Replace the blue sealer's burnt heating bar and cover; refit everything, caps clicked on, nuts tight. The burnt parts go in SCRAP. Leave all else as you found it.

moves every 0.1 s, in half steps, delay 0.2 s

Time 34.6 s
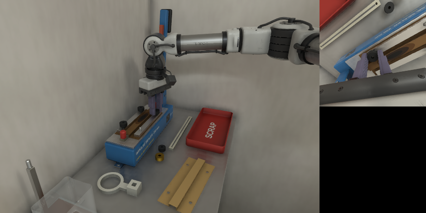C525 R497586419499600499446499416024e584520395

R500500500500584500500
R501500502500612500500
R501500502500616500500
R500500500500616500500e500502500
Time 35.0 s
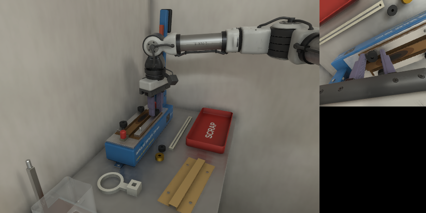C525 R497586419500600499425500434034e583519395

R500500500500618500500
R500500500500618500500
R500500500501616502500
R500500500501616502500
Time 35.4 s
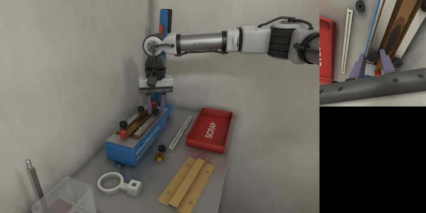C525 R497586419501600499400501509034e583519395

R500500500500618500500
R500500500500618500500
R500500500500610500480
R500500500500576500500
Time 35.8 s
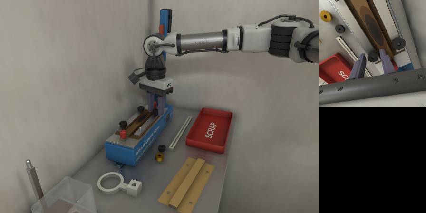C525 R497586419500600499438501579034e583517395

R500500500
R500500500500470500500
R500500500500418500500
R500500500500388500500
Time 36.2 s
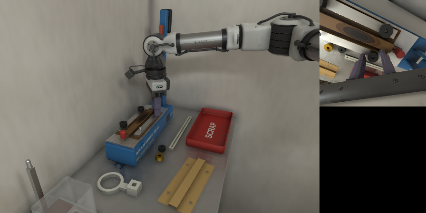C525 R497586419500600499476501597029e583517395

R500500500500382500500
R500500500500382500500
R500500500500384500500
R500500500500384500500
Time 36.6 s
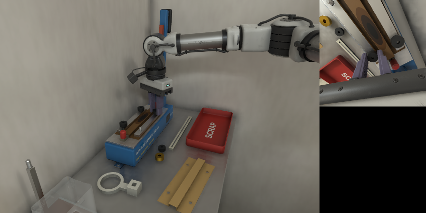C525 R497586419500600499416500555024e583518395

R500500500499384498500
R500500500499382498500
R500500500500382500500
R500500500500382500500
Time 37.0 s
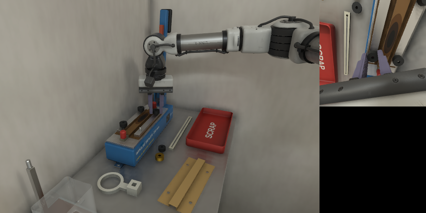C525 R497586419500600499403500477024e583519395

R500500500500390500510
R499500498500422500500
R499500498502468499500
R499500498500532500500
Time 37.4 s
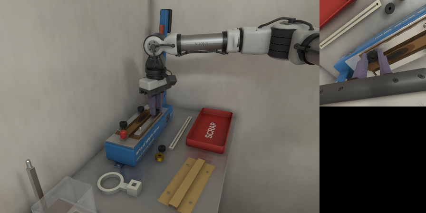C525 R497586419500600499447499415024e583520395

R500500500500582500500
R501500502500610500500
R500500500500616500500
R500500500500618500500e500500500
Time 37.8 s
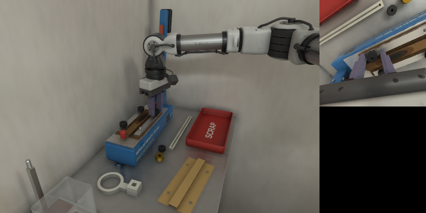C525 R497586419500600499425499434034e583519395

R500500500500618500500
R500500500500618500500
R500500500500616500500
R500500500500616500500
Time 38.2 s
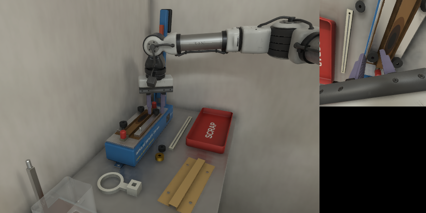C525 R497586419500600499400500509034e583519395

R500500500500616500500
R500500500500618500500
R500500500500610500480
R500500500501578502500
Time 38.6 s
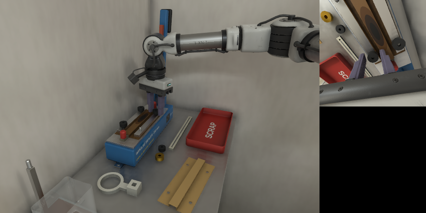C525 R497586419500600499438501578034e583517395

R500500500501532502500
R501500502500468500500
R502500499499416498500
R502500499499390498500
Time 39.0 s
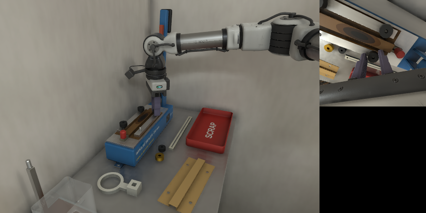C525 R497586419500600499476501597024e583517395

R502500499499384498500
R502500499499384498500
R500500500499384498500
R500500500500382497500
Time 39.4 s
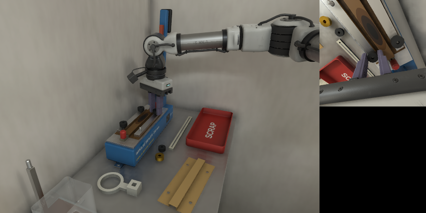C525 R497586419500600499416500555024e583518395

R500500500502382499500
R500500500502382499500
R500500500499384498500
R500500500500384500500
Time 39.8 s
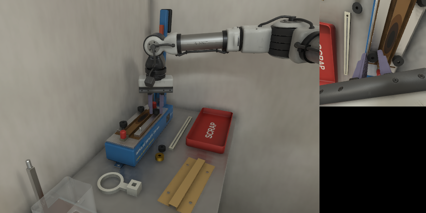C525 R497586419500600499403500477024e584519395

R500500500502390499510
R498500501502422499500
R498500501500458500500
hold
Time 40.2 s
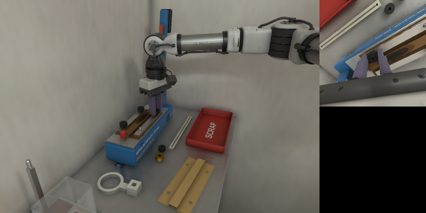C525 R497586419500600499446499416024e583519395

R500500500
hold
hold
hold
hold
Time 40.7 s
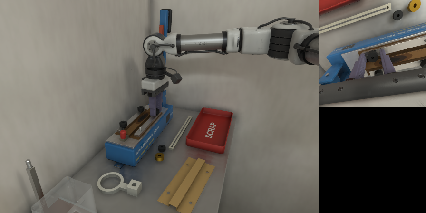C525 R497586419500600499455499410034e583520395

R500500500500544500500
R500500500500590500500
R500500500500616500500e500500500
R500500500500616500500
R500500500500616500500
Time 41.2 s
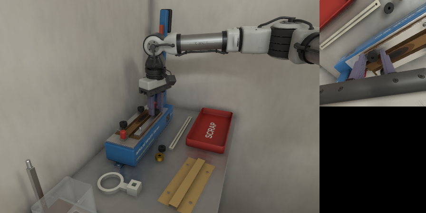C525 R497586419500600499418500442034e583519395

R500500500500616500500
R500500500500618500500
R500500500500618500500
R500500500500616500500
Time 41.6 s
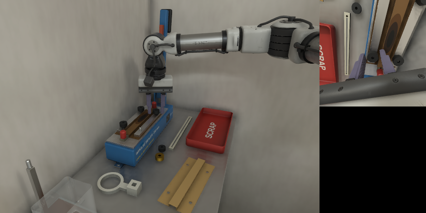C525 R497586419500600499402500519034e583518395

R500500500500616500500
R500500500500616500500e504500499
R500500500500610500480
R500500500500578500500
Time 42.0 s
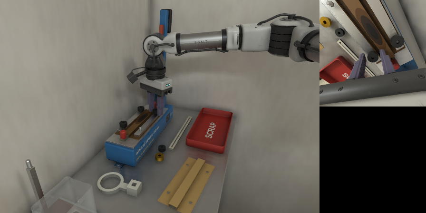C525 R497586419500600499446501584034e583517395

R500500500
R500500500500470500500
R500500500500416500500
R502500499500388500500
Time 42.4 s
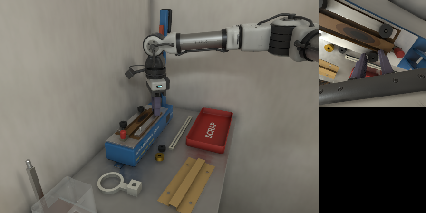C525 R497586419500600499470501596024e583517395

R502500499500384500500
R500500500500384500500
R500500500500382500500
R500500500500382500500
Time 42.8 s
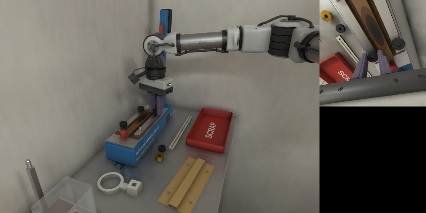C525 R497586419500600499411501547024e583518395

R500500500500382500500
R500500500500384500500
R500500500500384500500
R500500500500384500500
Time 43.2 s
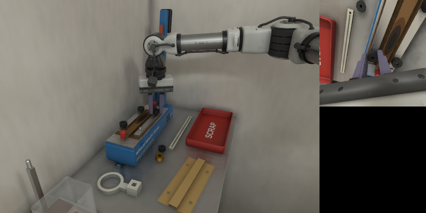C525 R497586419500600499405500467024e583519395

R500500500500388500510
R500500500500422500500
hold
R499500498500532500500
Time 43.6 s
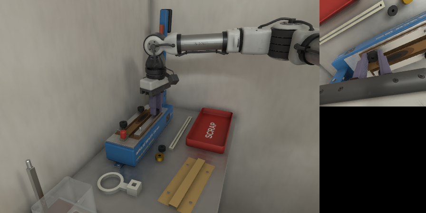C525 R497586419500600499450499413024e584520395

R499500498500582500500
R500500500500610500500
R500500500500616500500
R500500500500618500500
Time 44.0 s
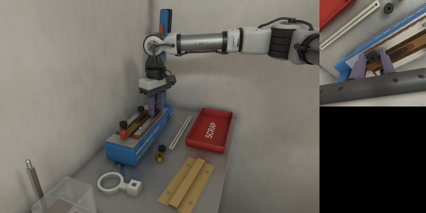C525 R497586419500600499419499442034e583519395

R500500500500618500500
R501500502500618500500e500500500
R500500500500616500500
R500500500500616500500
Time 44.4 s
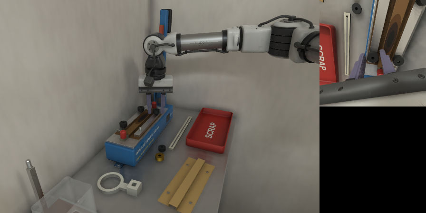C525 R497586419500600499402500519034e583518395

R500500500500616500500
R500500500500618500500
R500500500500610500480
R500500500500578500500
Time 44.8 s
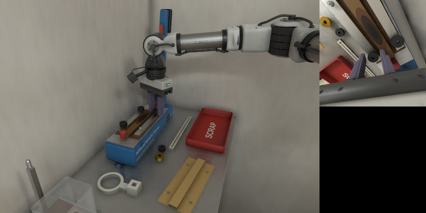C525 R497586419500600499446501584034e583517395

R500500500500532500500
R500500500500470500500
R502500499500416500500
R500500500500388500500
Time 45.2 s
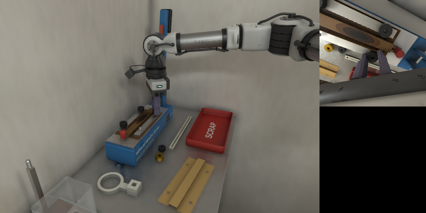C525 R497586419500600499470501595023e583517395

R500500500500382500500
R500500500500382500500
R500500500500382500500
R500500500500382500500
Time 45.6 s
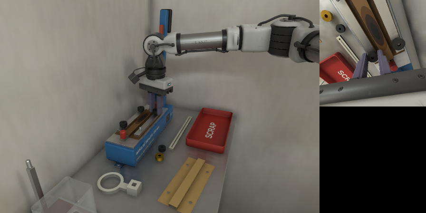C525 R497586419500600499411501546023e583518395

R500500500500384500500
R500500500500384500500
R500500500500384500500
R500500500500382500500
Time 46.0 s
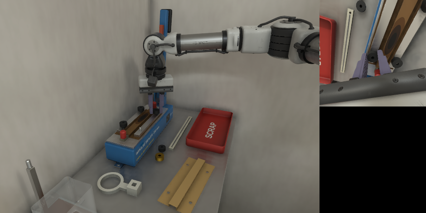C525 R497586419500600499405500468023e583519395

R500500500500390500511
R500500500500422500500
R499500498500460500500
R499500498500486500500
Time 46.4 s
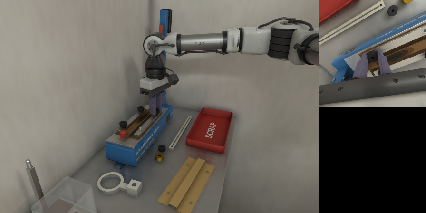C525 R497585419500600499450499413029e583520395

hold
hold
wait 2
R501500502500550500500
R501500502500598500500
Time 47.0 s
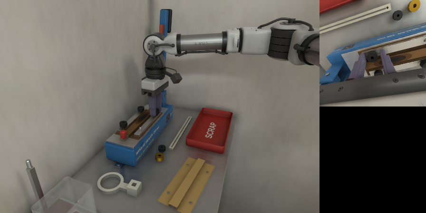C525 R497585419500600499455499410034e583520395

R500500500500626500500
R500500500500628500500
R500500500500628500500e500498500
R500500500500628500500
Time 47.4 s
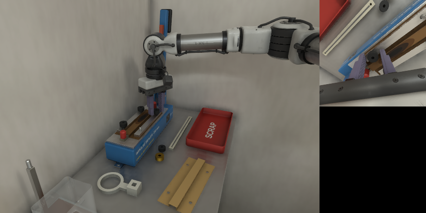C525 R497586419500600499410500456034e583519395

R500500500500628500500
R500500500500628500500
R500500500500628500500
R500500500500628500500
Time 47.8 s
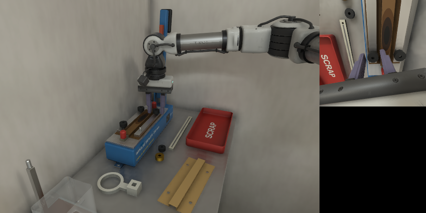C525 R497586419500600499409501542034e583518395

R500500500500628500500e500496500
R500500500500628500500
R500500500500628500500
R500500500502622499480
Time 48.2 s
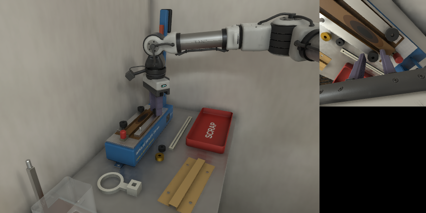C525 R497586419500600499475501597034e583517395

R500500500502586499500
R500500500501536502500
R500500500500464500500
R499498498500408500500
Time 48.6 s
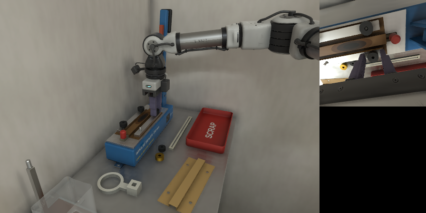C525 R497586419501600499544500590025e583515395

R499498498500378500500
R499500498500372500500
R500500500500370500500
R500498500499372498500
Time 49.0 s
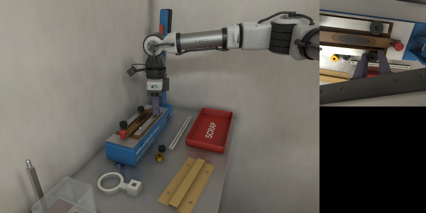C525 R497586419500600499484501599024e583516395

R499498498499372498500
R499498498499372498500
R499500498499372498500
R499500498499372498500
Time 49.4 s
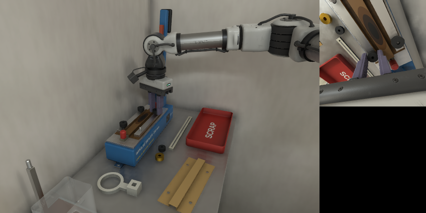C525 R497586419500600499413500550024e583518395

R499500498499370498500
R500500500499370498500
R500500500499372498500
R499500498499380498510
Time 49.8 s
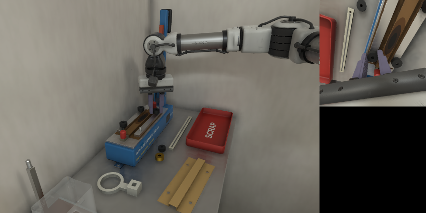C525 R497585419500600499407500463024e583519395

R499500498500416500500
R499500498500464500500
R499500498502534499500
R500500500502590499500
